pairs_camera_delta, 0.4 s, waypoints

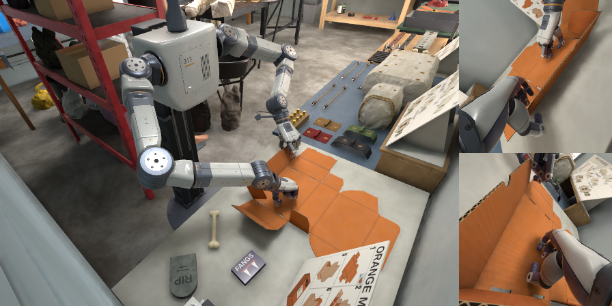R 208 182 971, 20 84 51, 79 -44 43, 15, tips 16 26 103, 18 69 104, 7 44 70, -10 40 62, -21 39 55. L 251 6 1119, 12 85 52, -37 -45 82, 27, tips 16 -18 106, 16 -76 108, 6 -44 74, -10 -40 66, -21 -39 59. Base. Camera 1555, -5 -76 -65

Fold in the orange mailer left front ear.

R: position x=-3 y=+16 z=+12 rotation rx=+0.0 ry=-0.7 rz=+0.6 grip=+1 thumb thumb_x=+1 thumb_y=+0 thumb_z=+3 index index_x=-1 index_y=+0 index_z=+3 middle middle_x=+0 middle_y=+0 middle_z=-4 ring ring_x=+0 ring_y=+0 ring_z=-3 little little_x=+0 little_y=+1 little_z=-2 | L: position x=+28 y=+6 z=-28 rotation rx=+3.8 ry=+9.7 rz=+9.3 grip=+1 thumb thumb_x=+0 thumb_y=+0 thumb_z=+0 index index_x=+0 index_y=+0 index_z=+1 middle middle_x=+0 middle_y=+0 middle_z=-1 ring ring_x=+0 ring_y=+0 ring_z=-1 little little_x=+0 little_y=-1 little_z=-1
